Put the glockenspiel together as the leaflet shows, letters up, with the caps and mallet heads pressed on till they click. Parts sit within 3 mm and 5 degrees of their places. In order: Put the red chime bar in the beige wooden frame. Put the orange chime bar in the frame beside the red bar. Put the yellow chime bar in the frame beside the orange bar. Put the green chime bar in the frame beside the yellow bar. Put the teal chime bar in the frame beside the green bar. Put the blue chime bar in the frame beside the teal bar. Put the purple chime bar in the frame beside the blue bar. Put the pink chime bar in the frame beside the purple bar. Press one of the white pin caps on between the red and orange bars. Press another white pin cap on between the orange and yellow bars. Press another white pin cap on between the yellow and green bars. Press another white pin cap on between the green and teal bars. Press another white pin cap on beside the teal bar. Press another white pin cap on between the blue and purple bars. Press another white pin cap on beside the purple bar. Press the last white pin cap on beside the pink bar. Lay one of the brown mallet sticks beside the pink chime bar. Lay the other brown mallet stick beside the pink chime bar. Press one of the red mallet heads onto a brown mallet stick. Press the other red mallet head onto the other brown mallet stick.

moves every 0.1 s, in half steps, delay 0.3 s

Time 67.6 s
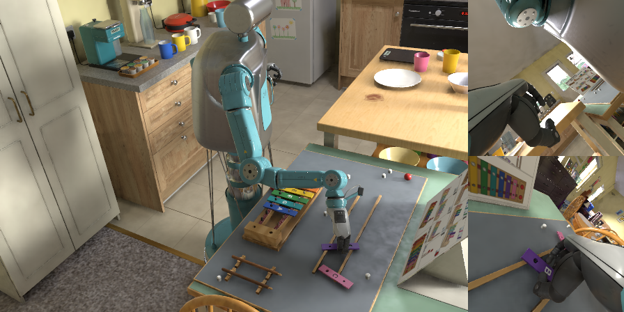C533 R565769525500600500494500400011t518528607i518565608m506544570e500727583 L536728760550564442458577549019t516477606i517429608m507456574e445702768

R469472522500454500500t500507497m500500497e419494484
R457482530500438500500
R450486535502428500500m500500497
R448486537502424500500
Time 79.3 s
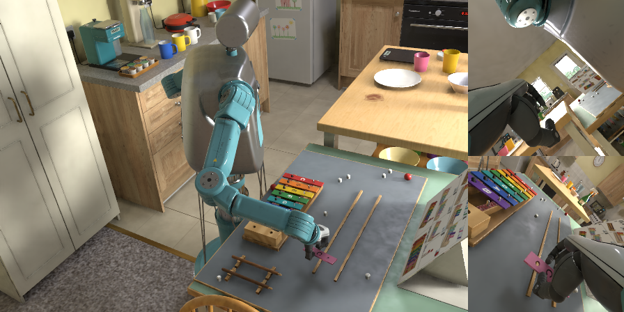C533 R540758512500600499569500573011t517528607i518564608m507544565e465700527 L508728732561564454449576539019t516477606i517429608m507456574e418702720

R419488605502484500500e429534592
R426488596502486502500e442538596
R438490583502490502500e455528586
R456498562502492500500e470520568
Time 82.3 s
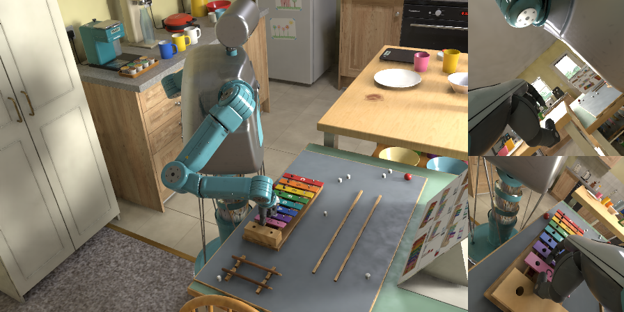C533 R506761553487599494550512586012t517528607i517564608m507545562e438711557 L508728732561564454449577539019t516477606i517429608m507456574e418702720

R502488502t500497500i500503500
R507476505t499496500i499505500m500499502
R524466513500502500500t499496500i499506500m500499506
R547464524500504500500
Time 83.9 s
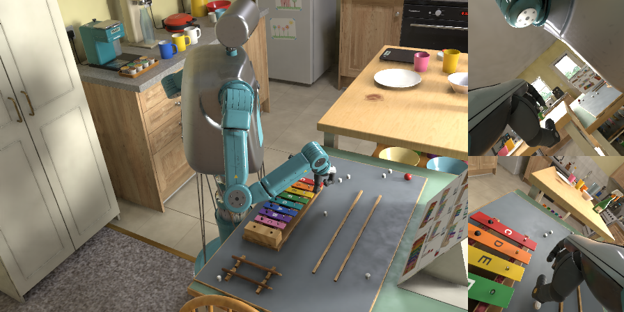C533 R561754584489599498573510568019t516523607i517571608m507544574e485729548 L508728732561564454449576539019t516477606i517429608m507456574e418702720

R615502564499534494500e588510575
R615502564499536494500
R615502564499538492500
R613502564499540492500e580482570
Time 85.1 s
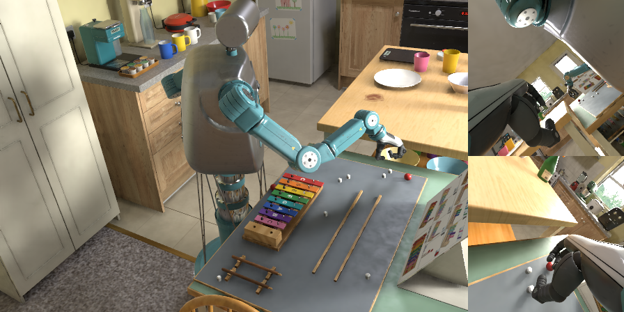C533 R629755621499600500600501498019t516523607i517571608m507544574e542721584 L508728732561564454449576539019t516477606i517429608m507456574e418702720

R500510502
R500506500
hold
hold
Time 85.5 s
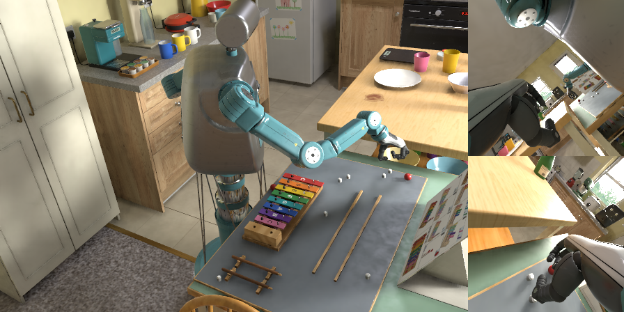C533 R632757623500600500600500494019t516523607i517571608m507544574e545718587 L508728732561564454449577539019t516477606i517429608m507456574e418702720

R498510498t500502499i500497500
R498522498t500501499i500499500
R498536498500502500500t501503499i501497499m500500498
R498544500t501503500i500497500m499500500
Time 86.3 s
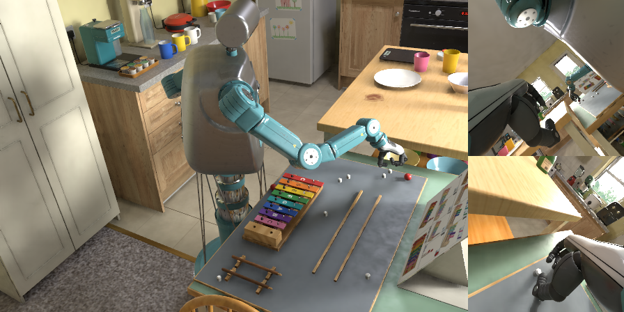C533 R631766622500600500600500494014t517526606i517567607m506544574e543720587 L508728732561564454449577539019t516477606i517429608m507456574e418702720

Rt501500500i500499500m500500501
Rt500503500i500498500m500500499
Rt500500501i500501501m500500501
hold
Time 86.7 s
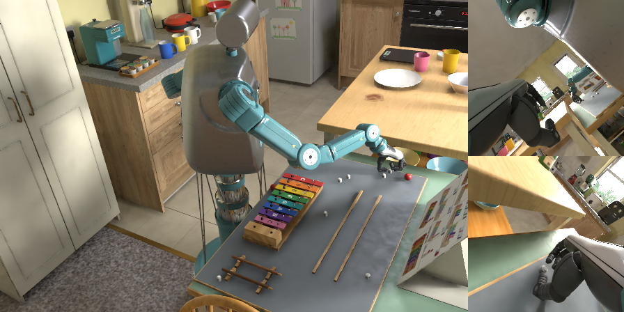C533 R631770622500600500600500494012t517527606i518565607m506543573e543721588 L508728732561564454449577539019t516477606i517429608m507456574e418702720

Rt500501500i500498500
Rt501505500i501495500
hold
Ri500495500
Rt500502500i500495500
Ri501495500
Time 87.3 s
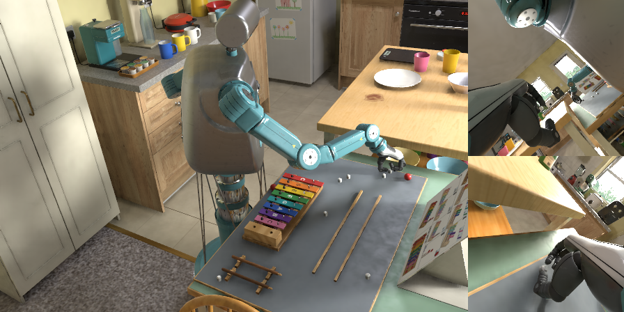C533 R631770622500600500600500494007t517530606i518563608m506543574e543721588 L508728732561564454449577539019t516477606i517429608m507456574e418702720

Ri500499500
Rt500501498i500498498
Rt501504498i501495497m500500497
Rt501506497i501493496
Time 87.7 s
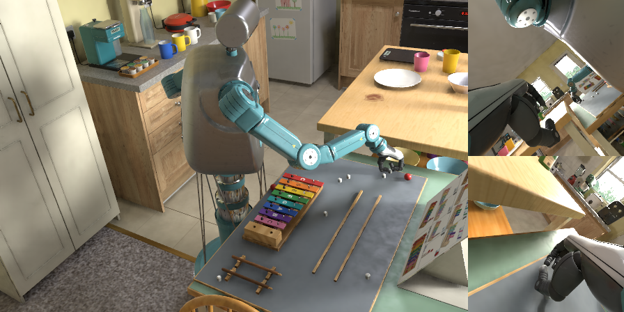C533 R631770622500600500600500494003t518533607i519558608m506543574e543721588 L508728732561564454449577539019t516477606i517429608m507456574e418702720

R500498500m500500497
R498488500t500507497i501492496m500500497
R494476499500496498500m500500497
R479468495500484498500m500500497
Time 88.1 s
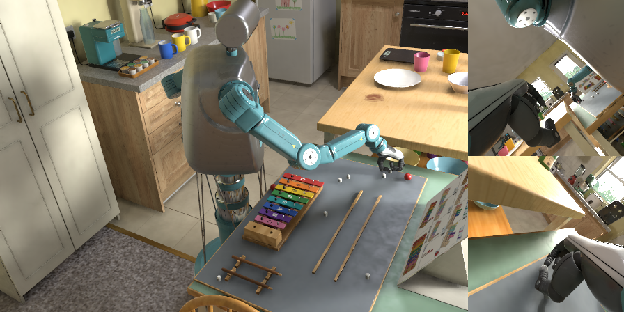C533 R631770622500600500600500494002t518534606i518558608m506543571e543721588 L508728732561564454449577539019t516477606i517429608m507456574e418702720

R458466489500472500500m500500497
R433472482500454502500
R411478479500438502500m500500497
R394482475500426500500e443502388
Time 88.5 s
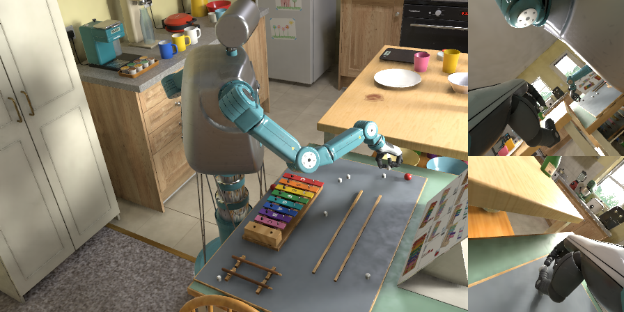C533 R628765622501600500600499502002t518534606i518558608m506543568e541722585 L508728732561564454449577539019t516477606i517429608m507456574e418702720

R386482472500422502500
R383484471500420502500m500501498
R384482473500420502500
R384482473500420502500
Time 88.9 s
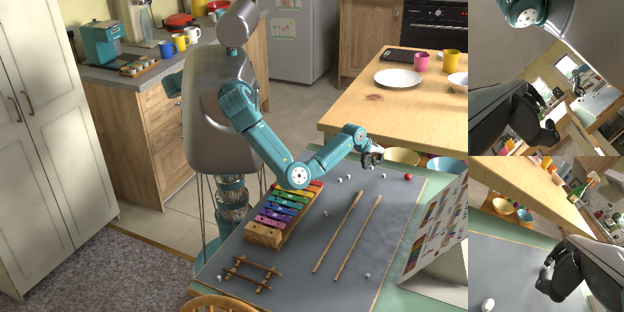C533 R608760617501600500589499546001t518534606i518558608m506544564e531725566 L508728732561564454449577539019t516477606i517429608m507456574e418702720

R384482473501418504500
R386482472501418504500t500504498i501494497
R388482472501422504500t501502499i501496498m500500502
R396482475500428502500m500500504
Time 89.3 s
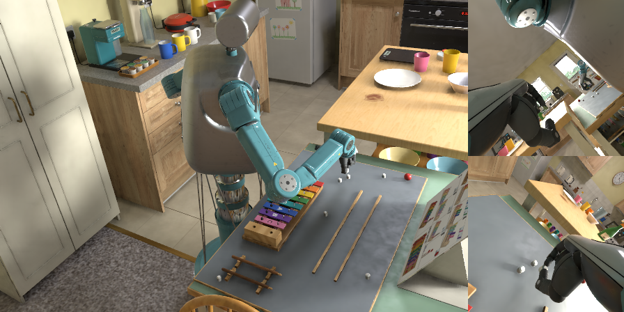C533 R583756611502600499548500588002t518534606i518558608m506544563e520718545 L508728732561564454449577539019t516477606i517429608m507456574e418702720

R411486479500438502500
R437490484501456504500
R463494491501472504500t500502499m500499502
R483498496500486502500
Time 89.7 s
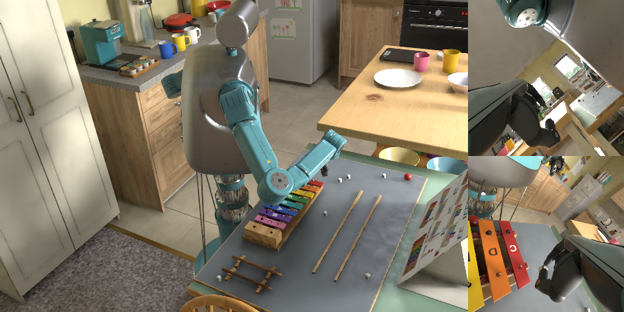C533 R561752605502600500495500600002t518534606i519558608m506544566e514709533 L508728732561564454449577539019t516477606i517429608m507456574e418702720

R496500499
hold
R500500500
hold
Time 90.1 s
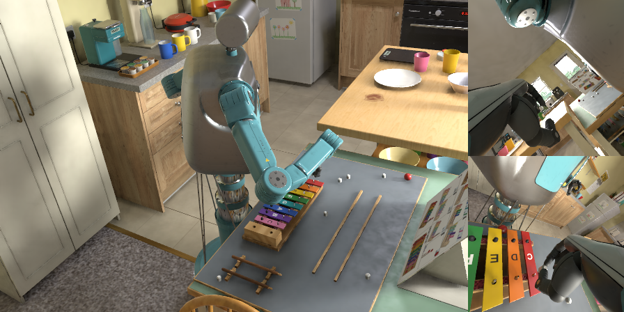C533 R553751603501600500477500597002t518534606i519558608m506543568e512706530 L508728732561564454449577539019t516477606i517429608m507456574e418702720

hold
hold
R500500502
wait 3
R502512500504500503500
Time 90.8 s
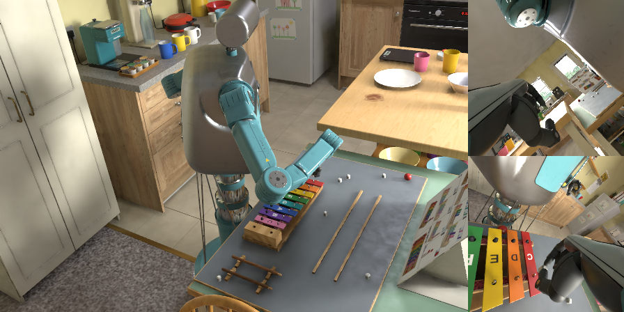C533 R553751603500600500477500597002t518534606i519558608m506543568e512706530 L508728732561564454449577539019t516477606i517429608m507456574e418702720

R504522498509500507500
R504524498509500507500
R504520499
R502516500500500502500
R500512500
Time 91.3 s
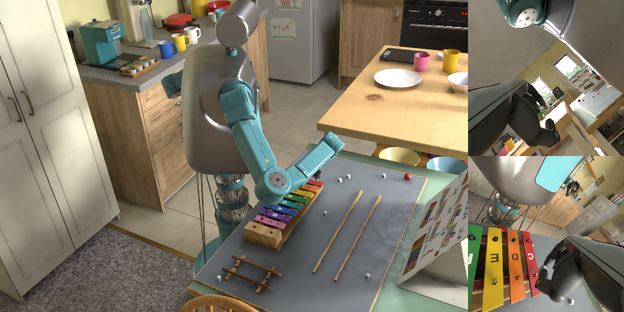C533 R554753603498600503477496597002t518534606i519558608m506543568e512707531 L508728732561564454449577539019t516477606i517429608m507456574e418702720

R500510500
R500510500
R500508500
hold
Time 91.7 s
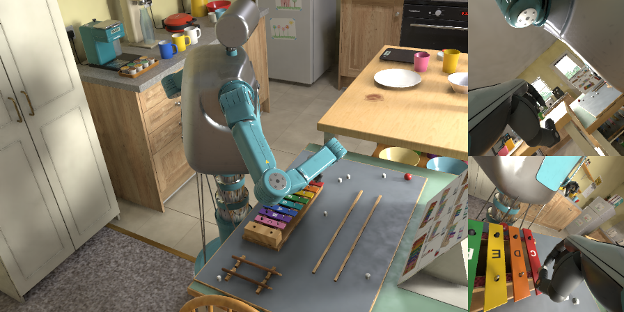C533 R554757603495600505477494597002t518534606i519558608m506543568e512709532 L508728732561564454449577539019t516477606i517429608m507456574e418702720

hold
hold
R500504500m500500501
R500508500
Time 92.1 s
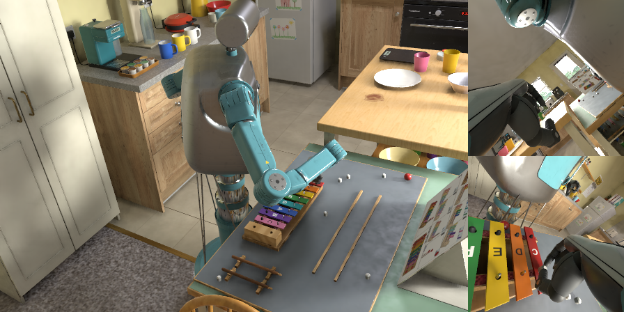C533 R554758603496600505477494597002t518534606i519557608m506543568e512709532 L508728732561564454449577539019t516477606i517429608m507456574e418702720

R500512500m500500502
R500514500t500503499i501495498
hold
R500512500
Rt500504499i501494498m500500499
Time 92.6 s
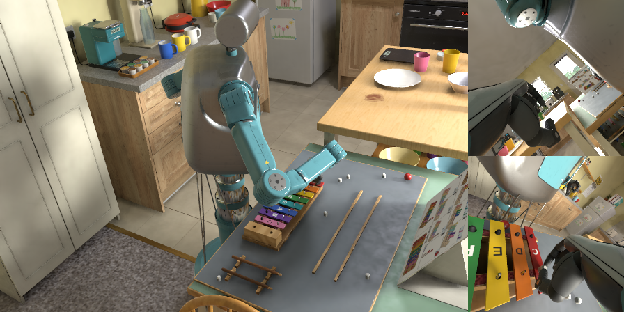C533 R554759603496600505477494597002t519534606i519558608m506543569e511710532 L508728732561564454449577539019t516477606i517429608m507456574e418702720

hold
Rt500506498i501493497m500501498
R498504500
R498498500t500507497i501492496
R500498500
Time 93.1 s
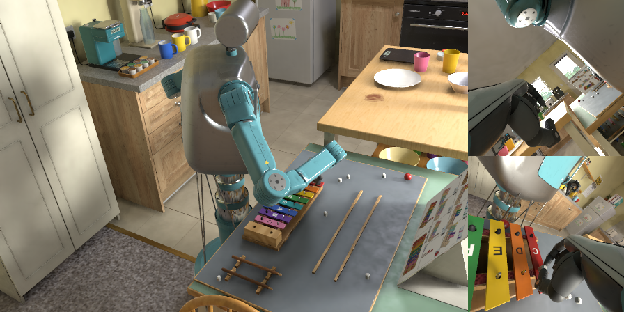C533 R554759603496600505477494597002t519534606i519558607m506543569e511710532 L508728732561564454449577539019t516477606i517429608m507456574e418702720

R500498500t500508496i501491495m500500499
hold
Rt500510495i501490494m500500498
Rt500508496i501492496m500500499
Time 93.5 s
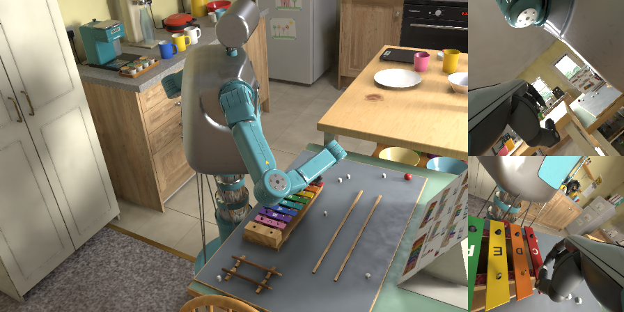C533 R554759603496600505477494597002t519534606i520557608m506544568e512710532 L508728732561564454449577539019t516477606i517429608m507456574e418702720

R500500500t500503499i500497499m500500501
Rt500499500i501500500m500500501
Rt500498500i500502500
R502498500t500498500i500503500
R502490502t500497500i500503500
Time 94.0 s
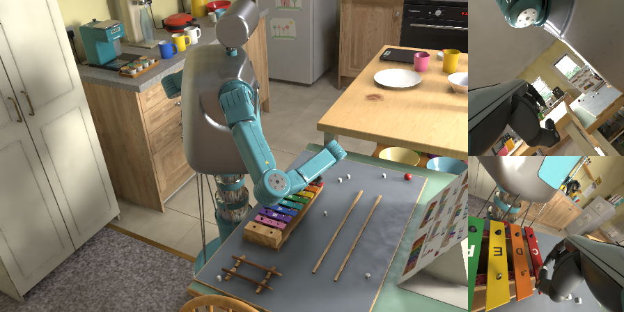C533 R554759603496600505477494597002t518534607i519557608m506544567e511709532 L508728732561564454449577539019t516477606i517429608m507456574e418702720

R506482501500502500500t499494500i499507500m500500503
R523478503500508500500t499496500i498507500m500499505
R545480508500516500500m500499505
R574492515500524498500m500500504
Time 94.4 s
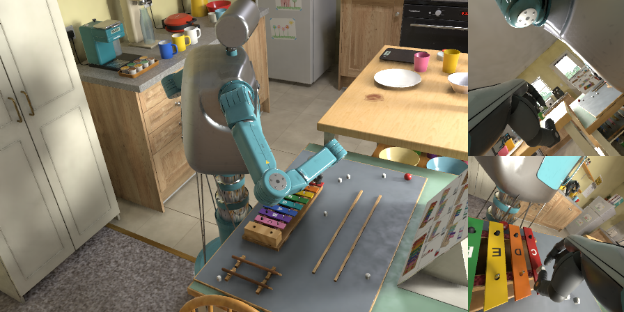C533 R554757604496600505477494597007t518530606i519560608m506544567e512709532 L508728732561564454449577539019t516477606i517429608m507456574e418702720

R597502518498532498500
R613506520496538499500
R622508523496542497500
R624508524496542497500
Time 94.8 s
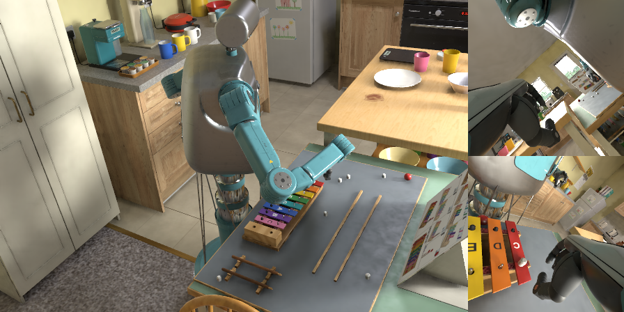C533 R566754606497600505491494599013t517527606i517567608m506543573e516710535 L508728732561564454449577539019t516477606i517429608m507456574e418702720

R624508522498542496500
R624508522498542498500
R622508523496540499500
R609506520496536497500
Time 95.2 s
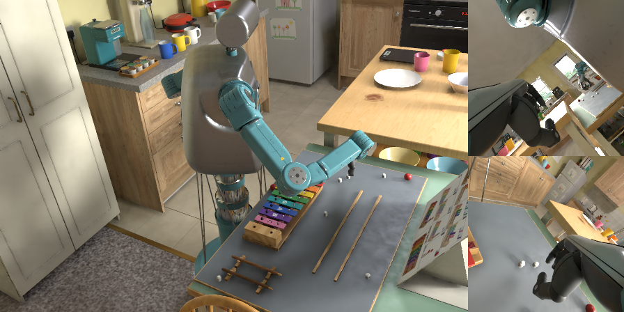C533 R592756611498600503521497598013t517527607i517567608m506544574e529714547 L508728732561564454449576539019t516477606i517429608m507456574e418702720

R593506516496532497500
R564506512496522499500
R539504507498514498500
R518502502
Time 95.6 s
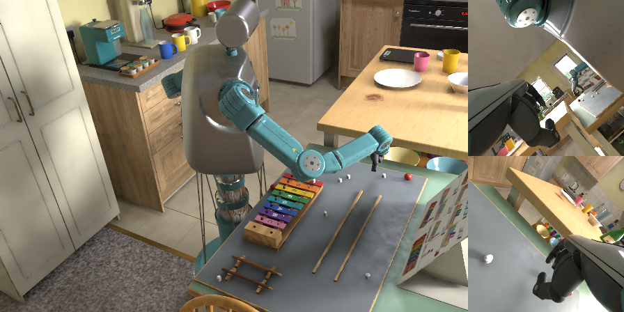C533 R616757615499600501547499588013t517527607i517567608m506544574e542713561 L508728732561564454449576539019t516477606i517429608m507456574e418702720

R506500501
hold
hold
R500512498
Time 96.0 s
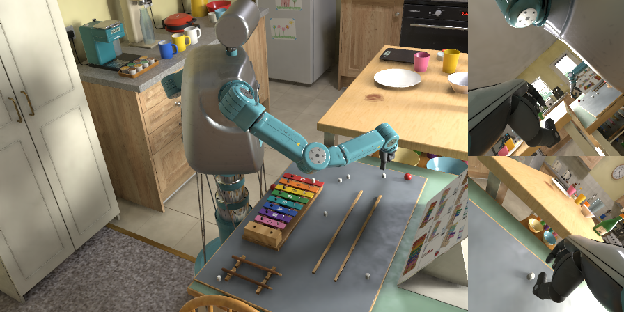C533 R624758617500600500555500584013t517527607i517567608m506544574e547710568 L508728732561564454449577539019t516477606i517429608m507456574e418702720

R498524496
R498536498500502500500
R500544498
R500542498
R500534500
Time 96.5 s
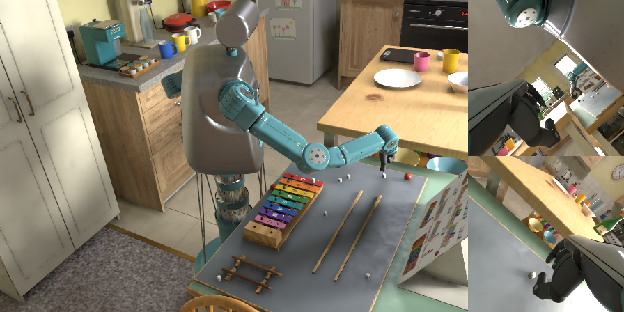C533 R624760616500600500555500584013t517527607i517567608m506544574e547711569 L508728732561564454449577539019t516477606i517429608m507456574e418702720

R500522502
R500512500
hold
hold
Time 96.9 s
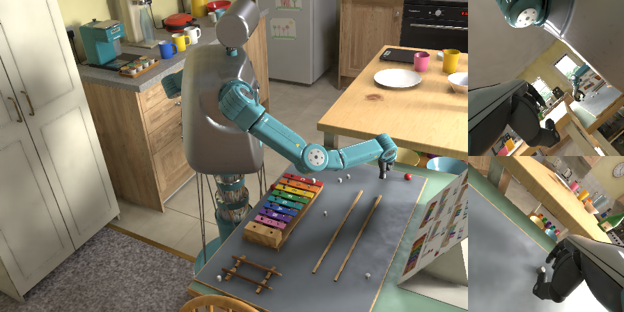C533 R624769616500600500555500583013t517527607i517567608m506544574e546713571 L508728732561564454449577539019t516477606i517429608m507456574e418702720

hold
Rt500505500i501495500
hold
Ri500495500
Rt500502500i500495500
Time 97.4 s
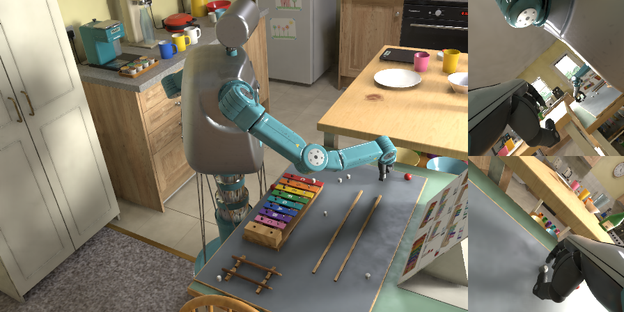C533 R624770616500600500555500583013t517527607i517567608m506544574e546713572 L508728732561564454449577539019t516477606i517429608m507456574e418702720

Ri500495500
Rt500502500i501495500
Rt500501500i500499500
Rt501501498i501497498
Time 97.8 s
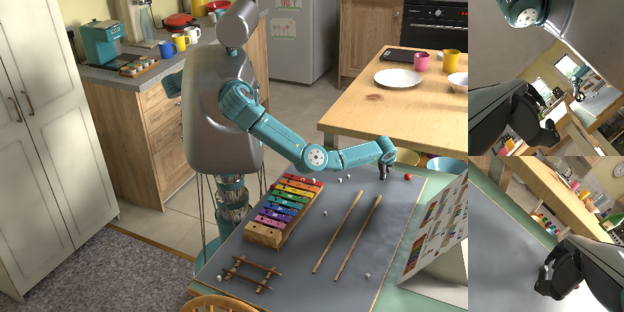C533 R624770616500600500555500583004t517532607i518560608m506544574e546713572 L508728732561564454449577539019t516477606i517429608m507456574e418702720

Rt501504497i501495496m500500497
Rt501507496i502493495
R498494500t500506497i501494496m500500497
R498482500500498500500t500507497i501492496m500500497
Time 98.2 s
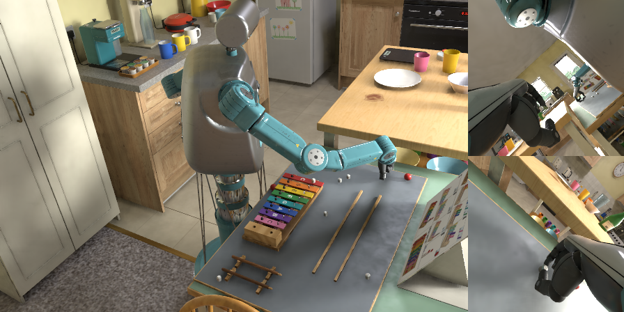C533 R624770616500600500555500583003t518533606i519558608m506544574e546713572 L508728732561564454449577539019t516477606i517429608m507456574e418702720

R485470496500492500500m500500497
R464462490500482500500m500500497
R433466482500468500500m500500497
R406474474500452500500
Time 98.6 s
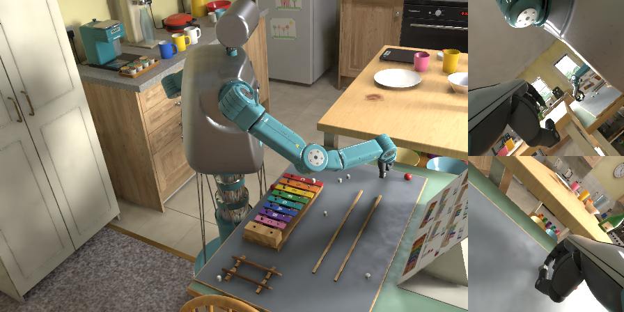C533 R623768616500600500554500584002t518534606i518558608m506544569e546713571 L508728732561564454449577539019t516477606i517429608m507456574e418702720

R385480468500440500500m500500497
R373478466500434502500
R369478466500432502500
R366478465500432502500m500501498
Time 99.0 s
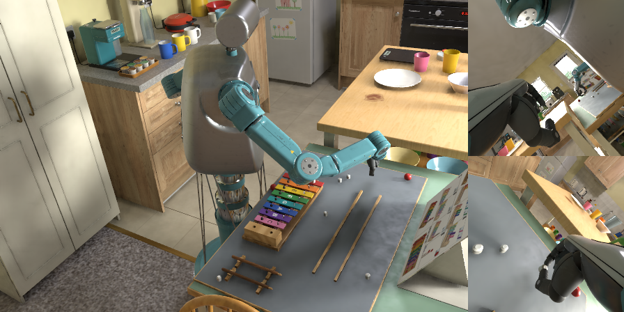C533 R607761612501600500529500596002t518534606i518558608m507544566e540714560 L508728732561564454449577539019t516477606i517429608m507456574e418702720

R366478465501432504500
R368478464501432504500
R375480468501434504500
R385482470500440502500
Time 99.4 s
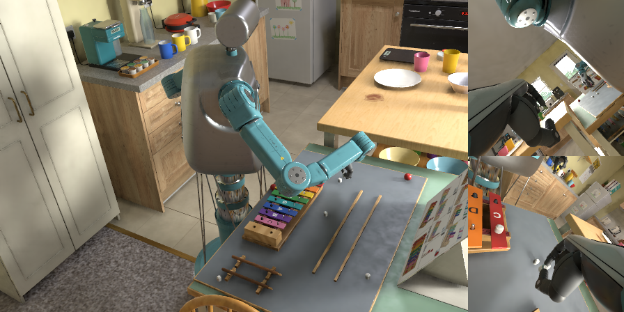C533 R579756604502600500481501598002t518534606i518558608m507545563e529713545 L508728732561564454449577539019t516477606i517429608m507456574e418702720

R410486475500454502500
R439492484499470504500
R467496492499482504500
R488498498500492502500
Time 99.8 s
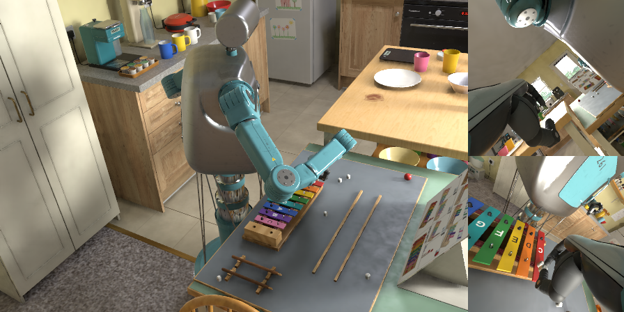C533 R554752597502600500440501580002t518534606i518558608m507545563e519708535 L508728732561564454449577539019t516477606i517429608m507456574e418702720

hold
hold
R500512500499500504500
R500522500497500506500
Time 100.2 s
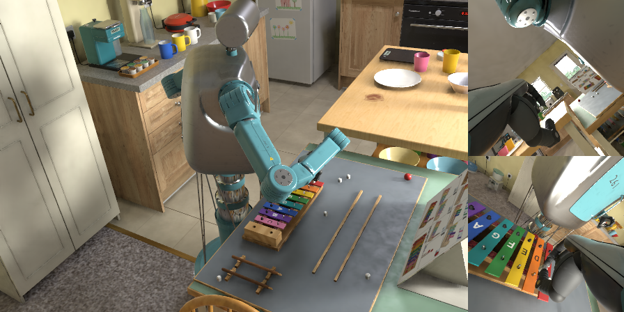C533 R548751596501600500431500573002t518534606i518558608m507545563e517706532 L508728732561564454449577539019t516477606i517429608m507456574e418702720

R500524500497500506500
R500522500
R500516500498500502500
R500512500
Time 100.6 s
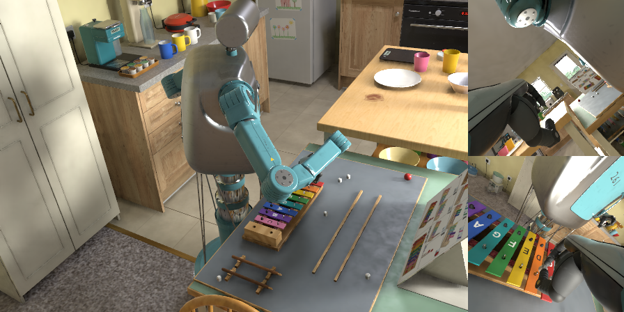C533 R548754595497600499431499573002t518534606i518558608m507545563e517708533 L508728732561564454449577539019t516477606i517429608m507456574e418702720

R502510500
R500510500
hold
hold
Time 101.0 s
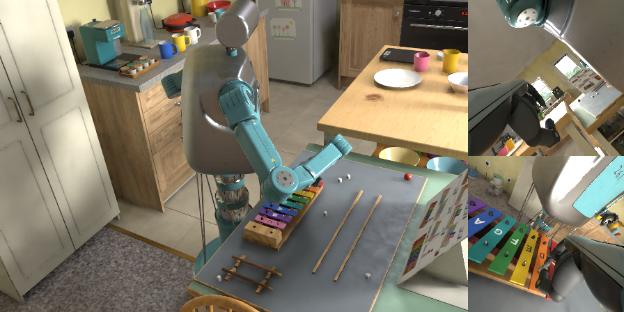C533 R548757595496600498431499573002t518534606i518558608m507545563e518709535 L508728732561564454449577539019t516477606i517429608m507456574e418702720

hold
R500506500t501510495i503487492m500500501
R500510500t501513493i503485490
R500510500t502514493
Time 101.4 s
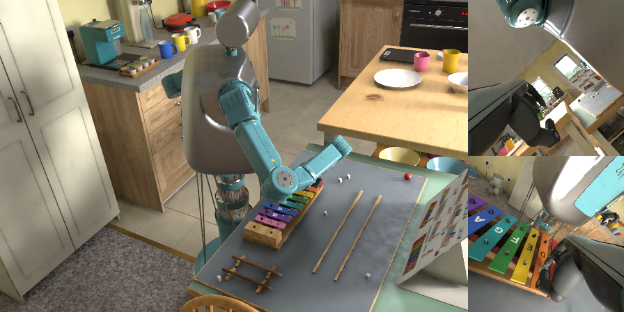C533 R548758595496600498431499573002t518534606i518558608m507545563e517709535 L508728732561564454449577539019t516477606i517429608m507456574e418702720

R500512498i504484490m500500499
hold
R498510498
hold
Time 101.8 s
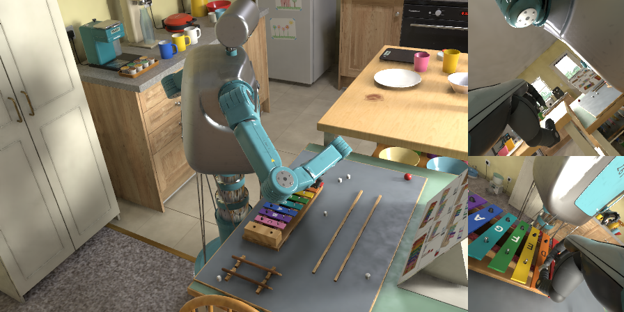C533 R548759596496600498431499573002t518534605i519558608m507545563e517710535 L508728732561564454449577539019t516477606i517429608m507456574e418702720

hold
R498502498
R498498498
R500496498
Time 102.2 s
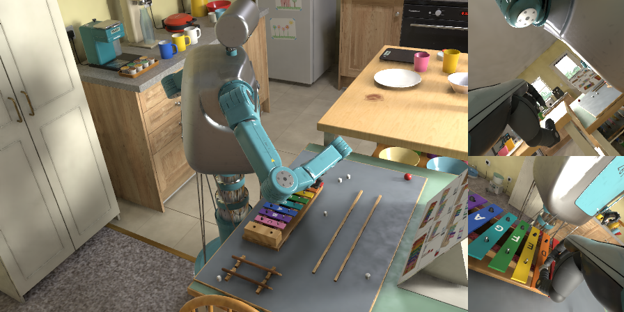C533 R548759596496600498431499573002t518534605i518558608m507545562e517710535 L508728732561564454449577539019t516477606i517429608m507456574e418702720

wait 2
R500500498t501511495i503487492
Rt500504499i501495498
Rt500499500i500501500
R500498500t500498500
R502488500i500502500
R509478505t500497500i499502500
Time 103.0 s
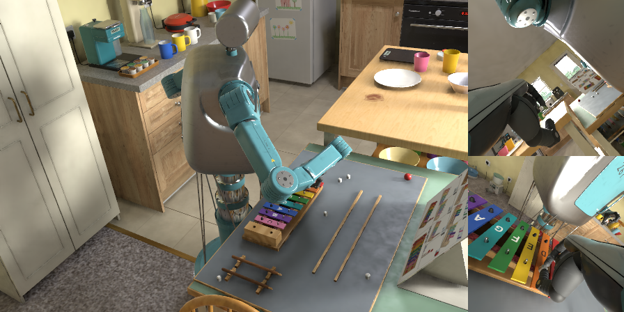C533 R548759595496600498431499573002t517534606i518558609m507545562e517710535 L508728732561564454449577539019t516477606i517429608m507456574e418702720

R526476515502502498500t500494500i499507499m500499502
R548480530t500494501i499507499m500499506
R576488545t500497500
R600496558502502498500m500500506
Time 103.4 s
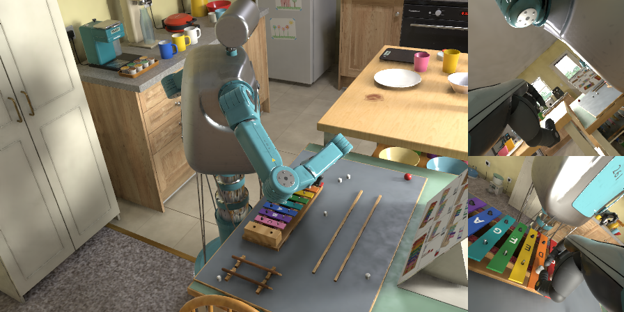C533 R549756596496600498431499573006t517531606i518561609m507545562e518709535 L508728732561564454449577539019t516477606i517429608m507456574e418702720

R613500566501502496500m500500506
R613500566501502496500
R602498559501502496500m500500503
R585502550501502496500
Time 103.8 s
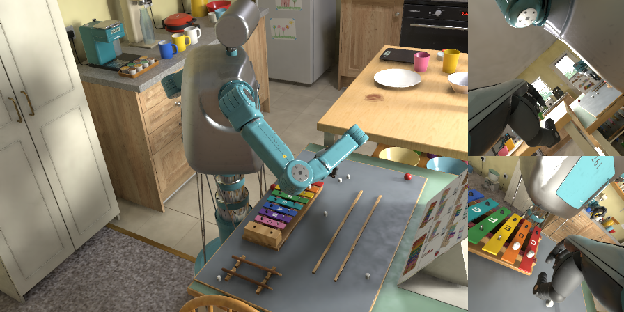C533 R567754607497600499432499574013t517527606i517567608m507544570e531712546 L508728732561564454449576539019t516477606i517429608m507456574e418702720

R557510533
R533518518499502496500
R513520506
R504516501
